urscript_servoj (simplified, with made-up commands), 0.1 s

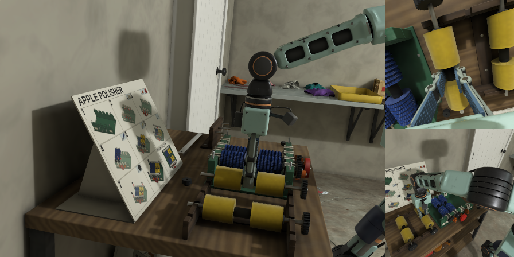R joints 118 -61 124 82 53 65 3, 535 291 70, 1 0 -100, 9 100 0, 21. Torso joints 366. Base. Camera 571 1194 400, 12 -96 -23, -99 -14 7
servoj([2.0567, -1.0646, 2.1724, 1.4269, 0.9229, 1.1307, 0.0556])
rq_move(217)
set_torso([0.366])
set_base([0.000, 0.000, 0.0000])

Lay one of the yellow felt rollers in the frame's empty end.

servoj([2.0480, -1.0094, 2.1344, 1.4475, 0.8905, 1.1726, 0.0432])
rq_move(233)
set_base([0.000, 0.000, 0.0001])
